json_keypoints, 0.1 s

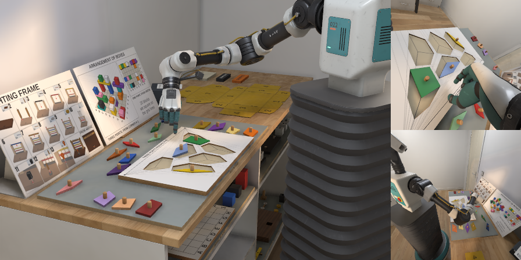R 387 -430 939, -1 -1 -100, 53 85 -1, 18, tips 15 24 125, 15 70 126, 6 43 73, -10 40 65, -22 40 58. Base. Camera 1246 1078 1567, -50 -80 -34, -85 53 0
{"arm": {"points": [388.9, -429.5, 1058.8, 377.2, -446.4, 939.1, 397.2, -414.5, 938.5], "thumb": [15.0, 24.1, 124.6], "index": [15.0, 70.2, 125.9], "middle": [6.0, 43.2, 72.9], "ring": [-10.1, 40.4, 65.3], "little": [-21.6, 39.9, 58.0]}, "base": [0.0, 0.0, 0.000]}

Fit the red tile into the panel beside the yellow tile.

{"arm": {"points": [423.2, -449.4, 1058.1, 407.2, -461.5, 938.3, 436.8, -438.7, 937.9], "thumb": [15.1, 24.1, 124.8], "index": [14.9, 69.6, 125.8], "middle": [6.1, 43.4, 73.7], "ring": [-10.1, 40.5, 65.9], "little": [-21.2, 39.4, 58.9]}, "base": [-0.1, 0.0, 0.000]}
